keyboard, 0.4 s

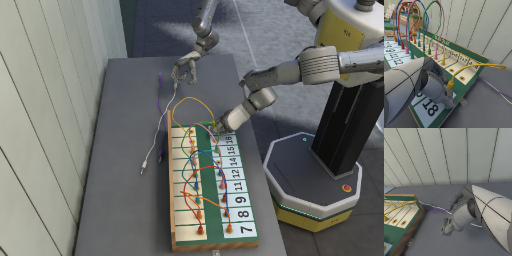R -28 936 1200, 2 70 -71, -100 0 -3, 11, tips 16 31 122, 18 70 124, 6 47 80, -11 43 71. L 87 984 998, -63 71 31, 44 0 90, 12, tips 16 -31 122, 18 -71 124, 6 -47 80, -11 -44 71. Base. Camera 1056, 0 71 71, 100 0 0

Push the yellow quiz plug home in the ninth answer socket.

R> x1 L> x7 thumb 1 -4 0 index 1 5 0
